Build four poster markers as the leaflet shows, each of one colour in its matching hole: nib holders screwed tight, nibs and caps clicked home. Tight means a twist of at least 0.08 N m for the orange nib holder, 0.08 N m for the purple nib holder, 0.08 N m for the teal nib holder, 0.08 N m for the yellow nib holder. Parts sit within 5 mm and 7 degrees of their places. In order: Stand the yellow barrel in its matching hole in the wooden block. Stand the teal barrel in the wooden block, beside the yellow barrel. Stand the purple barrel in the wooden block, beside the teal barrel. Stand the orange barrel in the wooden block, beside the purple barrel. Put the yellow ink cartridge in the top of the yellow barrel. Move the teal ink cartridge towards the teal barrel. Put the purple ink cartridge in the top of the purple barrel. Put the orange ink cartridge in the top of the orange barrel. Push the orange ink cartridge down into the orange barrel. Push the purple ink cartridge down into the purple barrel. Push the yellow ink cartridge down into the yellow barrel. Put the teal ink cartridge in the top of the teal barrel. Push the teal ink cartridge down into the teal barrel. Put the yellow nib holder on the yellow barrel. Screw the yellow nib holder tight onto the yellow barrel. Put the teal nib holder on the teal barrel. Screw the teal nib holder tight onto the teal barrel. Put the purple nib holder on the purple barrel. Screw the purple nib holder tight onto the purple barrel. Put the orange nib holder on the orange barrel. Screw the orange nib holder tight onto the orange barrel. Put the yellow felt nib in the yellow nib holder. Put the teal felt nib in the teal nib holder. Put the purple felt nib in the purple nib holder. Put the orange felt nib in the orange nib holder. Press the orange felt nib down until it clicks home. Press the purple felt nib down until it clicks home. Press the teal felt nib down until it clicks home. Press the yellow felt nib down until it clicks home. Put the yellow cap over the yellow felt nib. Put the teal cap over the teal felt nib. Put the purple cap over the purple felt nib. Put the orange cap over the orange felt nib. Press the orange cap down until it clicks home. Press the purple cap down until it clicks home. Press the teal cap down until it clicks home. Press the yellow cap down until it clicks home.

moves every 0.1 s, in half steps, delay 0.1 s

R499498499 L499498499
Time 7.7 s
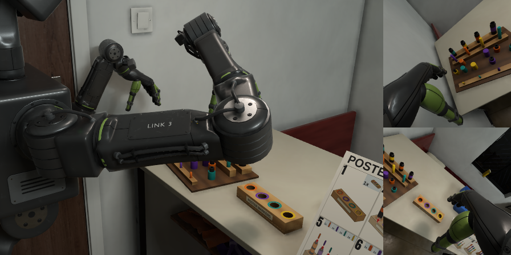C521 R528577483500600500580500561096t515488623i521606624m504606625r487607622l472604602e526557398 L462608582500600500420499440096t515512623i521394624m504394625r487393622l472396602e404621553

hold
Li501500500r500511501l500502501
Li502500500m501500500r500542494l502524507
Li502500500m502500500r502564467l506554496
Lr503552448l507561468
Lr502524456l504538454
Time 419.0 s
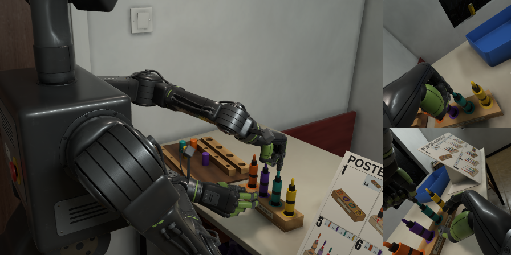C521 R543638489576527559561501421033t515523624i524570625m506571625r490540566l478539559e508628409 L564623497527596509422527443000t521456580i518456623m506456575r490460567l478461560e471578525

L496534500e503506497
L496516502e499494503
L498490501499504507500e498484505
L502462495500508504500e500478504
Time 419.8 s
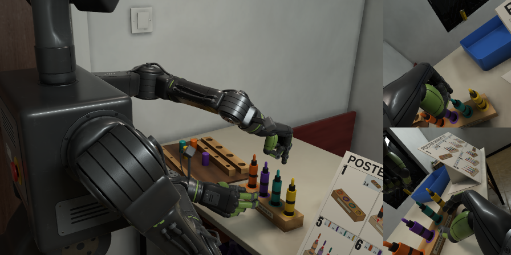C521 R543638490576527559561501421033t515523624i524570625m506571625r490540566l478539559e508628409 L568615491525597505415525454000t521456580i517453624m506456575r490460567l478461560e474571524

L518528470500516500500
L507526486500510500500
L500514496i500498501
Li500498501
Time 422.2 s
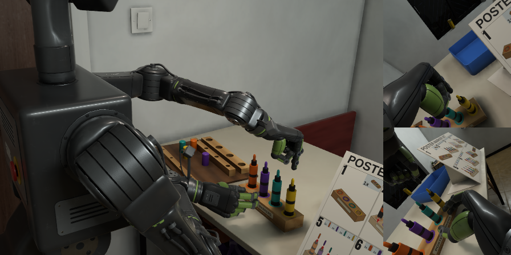C521 R543639490576528559561501421033t515523624i524570625m506571625r490540566l478539559e508628409 L571616485525597502410524463000t521456580i518453624m506456575r490460567l478461560e476571522

Lt500499502i499496501
Lt499501518i499483504m500499511
Lt497519538i501462504m499489532
Lt495542541i504455502m499461547l501500500
Lt496552525i505463498m501441538
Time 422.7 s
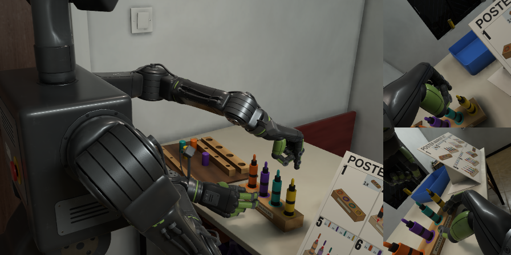C521 R543638490576528559561501421033t515523624i524570625m506571625r490540566l478539559e508628409 L571616485525597502410524463008t519463609i517428629m505452597r490460567l478461560e476571522

Lt497540506i505479497m502449518
Lt499518498i503487497
Lt500507498i502491497m500491499
Lt500503499
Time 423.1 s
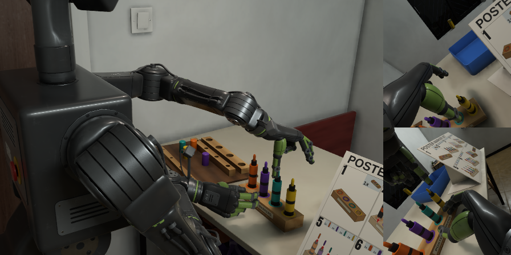C521 R543639490576528559561501421033t515523624i524570625m506571625r490540566l478539559e508628409 L571616485525597502410524463096t515510624i523399626m507396626r490460567l478461560e476571522

L494498507t500489501i501510500m500511500
L483498521501500502500t500489501
L468498540t500486501m500511500
L455500561500498504500t500489500i500508499m500511500
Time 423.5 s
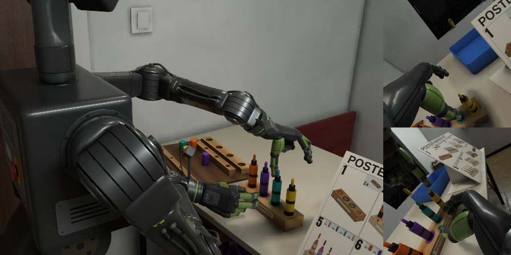C521 R543639490576528559561501421033t515523624i524570625m506571625r490540566l478539559e508628409 L568616488524597503410524463080t515501625i524407626m506405626r490460567l478461560e472571526

L445502574498498505500t500488500i500511500m500512500e436490548
L441502580498498505500t500489500i500511500m500512500
L440502581499498507500t500489500i500512500m500512500
L440502581499498507500t500490500i500511500m500511500
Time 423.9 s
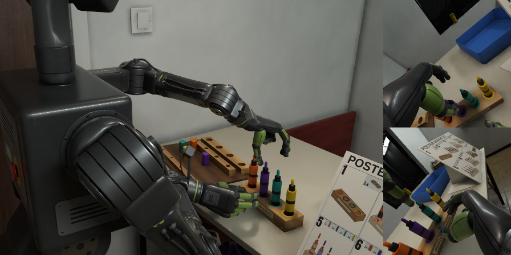C521 R543639490576528559561501421033t515523624i524570625m506571625r490540566l478539559e508628409 L557617505521598502410520461054t515488625i524419626m506418626r490460567l478461560e457570536

L440504581501498506500t500492500i500505500m500506500
L440504581501500506500t500498500i500504500m500504500e423490528
L440506581499498507500t500501500e429482522
L440506583499498507500t500497499i500504499m500504499r500500499l501500499
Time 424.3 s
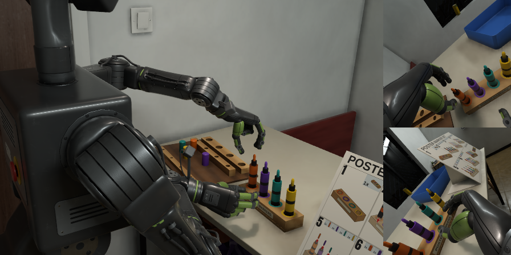C521 R543638490576527559561501421033t515523624i524570625m506571625r490540566l478539559e508628409 L543618523516599502410516460038t515480625i524427626m506427626r490460567l478461560e440568542

L438508582499498507500t500498500i500501500m500501500l501500500
L440504583501498506500i500499500
L440512581501498506500m500499500
L440514581499498507500i500499500
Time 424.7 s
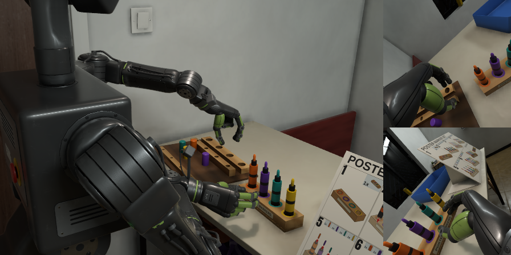C521 R543638490576527559561501421033t515523624i524570625m506571625r490540566l478539559e508628409 L530620542512599501410511459035t515478625i524429625m506429626r490460566l479461560e426567544

L440514581499498507500e448490501
L440514581501498506500
L441518580500498504500
L441524580499498507500
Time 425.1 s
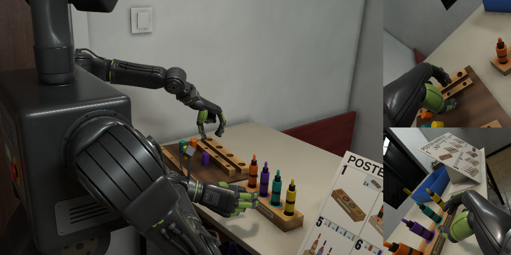C521 R543639490576527559561501421033t515523624i524570625m506571625r490540566l478539559e508628409 L517624560507600500410507457035t515478625i524428625m506428625r490460566l479461560e415566544

L441526580499498507500
L442532578501498506500
L449540568500498504500
L457550556500498504500
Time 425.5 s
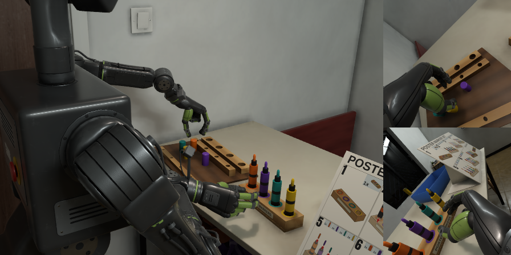C521 R543639490576528559561501421033t515523624i524570625m506571625r490540566l478539559e508628409 L504631577502600499410502456035t515478625i524428625m506428625r490460566l479461560e411568543

L470550537500498504500
L486542517502500504500
L495526504
L499510498
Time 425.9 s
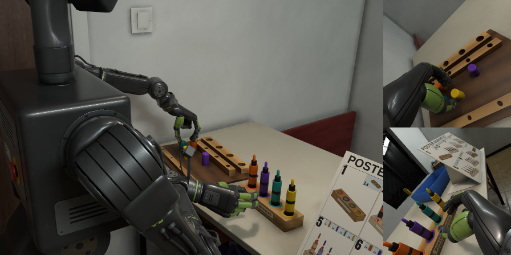C521 R543639490576528559561501421033t515523624i524570625m506571625r490540566l478539559e508628409 L499641584500600499411499455035t515478625i524428625m506428625r490460566l479461560e412571543

hold
hold
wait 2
L500496496
hold
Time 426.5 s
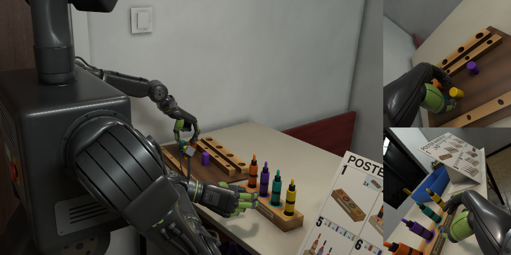C521 R543639490576528559561501421033t515523624i524570625m506571625r490540566l478539559e508628409 L499642584500600499411500455035t515478625i524428625m506428625r490460566l479461560e412572543

hold
hold
L499508498500498500500
L499520498e509502500
L500530496
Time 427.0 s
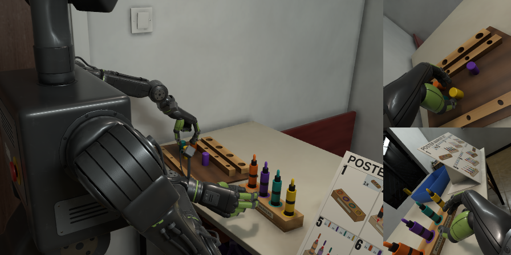C521 R543639490576528559561501421033t515523624i524570625m506571625r490540566l478539559e508628409 L499644584500600499411499455035t515478625i524428625m506428625r490460566l479461560e413572543

L501528497t500494500i500505500m500505500
L498520496
L498508496t500494500i500505500m500505500
Lt500495500i500505500m500505500
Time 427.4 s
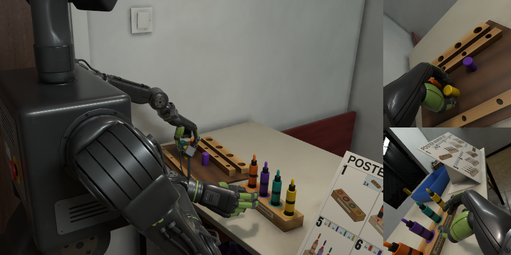C521 R543639490576528559561501421033t515523624i524570625m506571625r490540566l478539559e508628409 L499649584500600499411499455026t515473625i524432625m506433625r490460566l479461560e414573543

L499498498t500495500i500505500m500505500
Lt499495500i500505500m500505500
Lt499498500i500501500m500501500
Lt500492498i499503499m500503499l500500499
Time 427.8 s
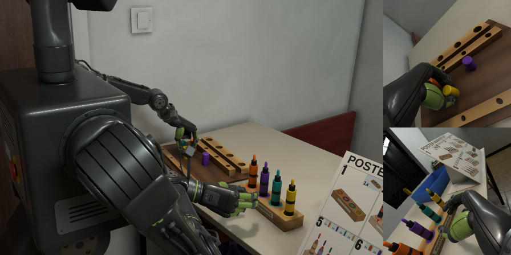C521 R543639490576528559561501421033t515523624i524570625m506571625r490540566l478539559e508628409 L499650584500600499411500455019t515471625i524437626m506437626r490460566l479461560e414573543

Lt502485495i499506498m500506497r500500497l500500497
L500494496t502481493i499508497m499508496
L502476495t502483494r500500497
L505454491498502501500t501483494i498510497m500510496r500500497l501499497
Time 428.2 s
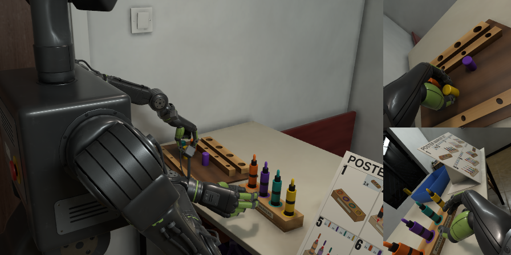C521 R543639490576528559561501421033t515523624i524570625m506571625r490540566l478539559e508628409 L499649584500600499411499455017t516468624i524437625m506437625r490460563l479461557e414573543

L517434473t501483495
L531424456496502502500m500509497r500500497
L545426439496504502500r500499497l500500498
L553436426496504502500e521478504
